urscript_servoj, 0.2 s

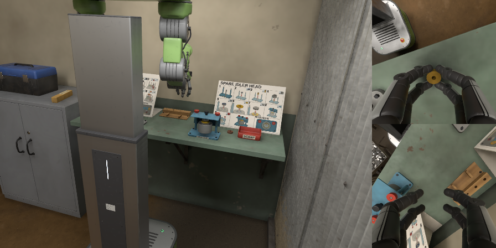R joints -10 -9 61 64 112 157 79, 494 -121 203, 0 0 -100, 72 69 0, 39, tips 18 -28 146, 18 28 146, -18 27 146, -18 -27 146. L joints 41 -20 36 77 142 115 -9, 332 415 17, 0 0 -100, 34 94 0, 4, tips 19 10 145, 18 -10 145, -18 -10 145, -18 9 145. Torso joints 828. Base. Camera -987 -561 626, 89 25 -37, 28 -96 4
servoj([-0.1824, -0.1515, 1.0626, 1.1145, 1.9565, 2.7390, 1.3768]) # right
rq_move(175) # right
set_thumb([0.018, -0.028, 0.146]) # right
set_index([0.018, 0.028, 0.146]) # right
set_middle([-0.018, 0.027, 0.146]) # right
set_ring([-0.018, -0.027, 0.146]) # right
servoj([0.7140, -0.3494, 0.6357, 1.3490, 2.4813, 2.0001, -0.1565]) # left
rq_move(247) # left
set_thumb([0.019, 0.010, 0.145]) # left
set_index([0.018, -0.010, 0.145]) # left
set_middle([-0.018, -0.010, 0.145]) # left
set_ring([-0.018, 0.009, 0.145]) # left
set_torso([0.828])
set_base([0.000, 0.000, 0.0000])

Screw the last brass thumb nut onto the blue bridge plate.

rq_move(176) # right
set_thumb([0.018, -0.027, 0.146]) # right
set_index([0.018, 0.027, 0.146]) # right
servoj([0.7124, -0.3616, 0.6550, 1.3614, 2.4663, 2.0280, -0.1700]) # left
rq_move(255) # left
set_thumb([0.019, 0.005, 0.143]) # left
set_index([0.018, -0.002, 0.142]) # left
set_middle([-0.018, -0.002, 0.142]) # left
set_ring([-0.018, 0.000, 0.142]) # left
